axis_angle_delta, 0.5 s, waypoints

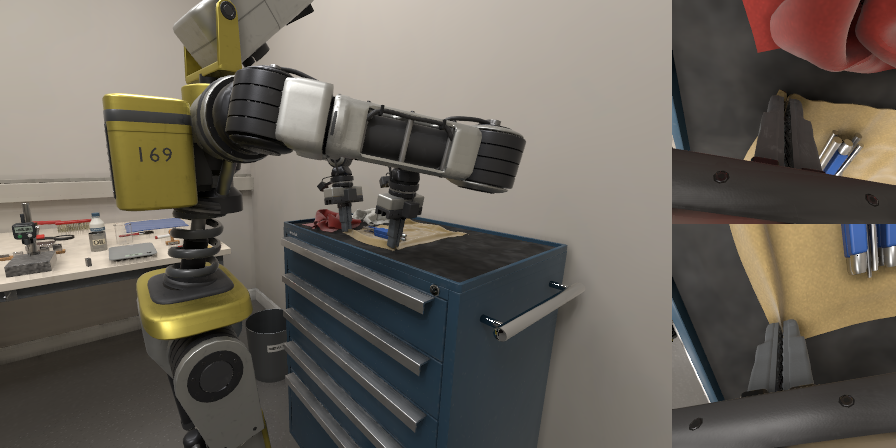R 429 -74 413, 0 17 -98, 100 1 0, 2. L 434 130 413, 0 -17 -98, 100 1 0, 3. Base. Camera -117 -626 614, 55 81 -20, 83 -56 0

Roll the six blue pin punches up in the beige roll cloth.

right position: 3.7 0.0 4.5; rotation: -0.05 -0.39 -0.92 0.1; gripper: 0.3
left position: 3.0 0.1 4.2; rotation: 0.00 -0.66 -0.75 0.1; gripper: 0.5
base: 0.0 0.0 0.0
